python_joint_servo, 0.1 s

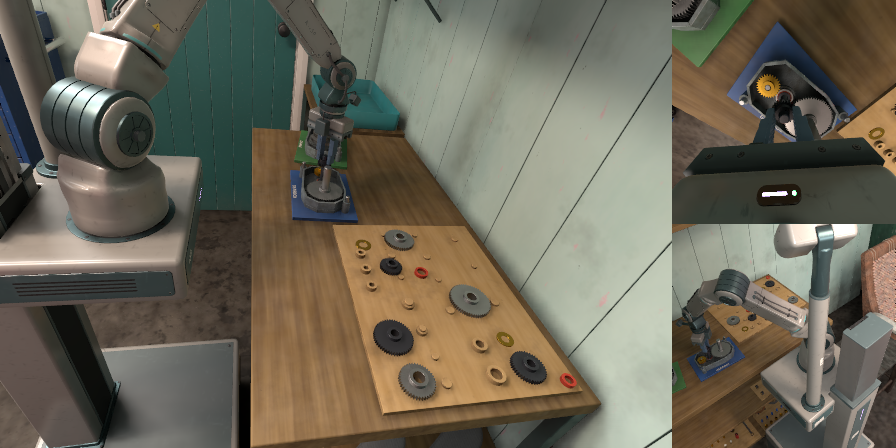R joints -60 43 -32 102 32 44 -31, 476 308 889, 0 0 -100, 68 -73 -1, 24. Torso joints 535. Base. Camera 262 -574 1341, 24 77 -59, 97 -19 15
arm.servo_j([-1.042, 0.753, -0.559, 1.779, 0.555, 0.774, -0.549])
arm.gripper.move(0.024)
torso.move(0.535)
base.move(0.000, 0.000, 0.000)

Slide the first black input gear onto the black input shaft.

arm.servo_j([-1.016, 0.794, -0.521, 1.787, 0.581, 0.719, -0.570])
arm.gripper.move(0.000)
